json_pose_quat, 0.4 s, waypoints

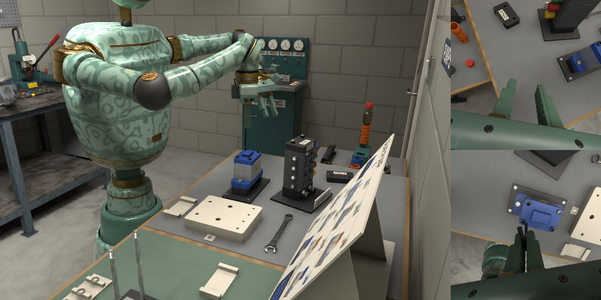R 519 -50 202, 0 1 -100, 49 -87 -1, 5. L 516 173 176, 48 -32 -82, -54 -84 0, 30. Base. Camera 908 -1000 506, -41 84 -35, 90 43 0
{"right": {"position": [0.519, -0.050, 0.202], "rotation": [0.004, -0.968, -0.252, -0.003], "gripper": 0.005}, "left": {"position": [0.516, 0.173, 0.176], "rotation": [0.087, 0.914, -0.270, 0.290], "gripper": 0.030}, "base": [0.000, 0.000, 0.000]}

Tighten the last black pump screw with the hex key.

{"right": {"position": [0.518, -0.049, 0.202], "rotation": [0.007, -0.767, -0.642, -0.005], "gripper": 0.000}, "base": [0.000, 0.000, 0.001]}
